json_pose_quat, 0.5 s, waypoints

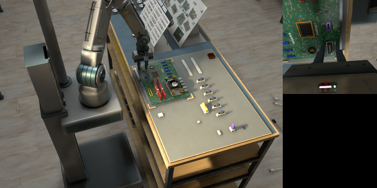R 378 188 44, -1 1 -100, -100 2 1, 32. Base. Camera -25 -1017 1257, 20 63 -75, 95 -32 -1
{"arm": {"position": [0.378, 0.188, 0.044], "rotation": [0.000, 0.700, -0.714, -0.004], "gripper": 0.032}, "base": [0.000, 0.000, 0.000]}

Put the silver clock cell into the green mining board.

{"arm": {"position": [0.413, 0.134, 0.104], "rotation": [0.007, 0.743, -0.669, 0.005]}}
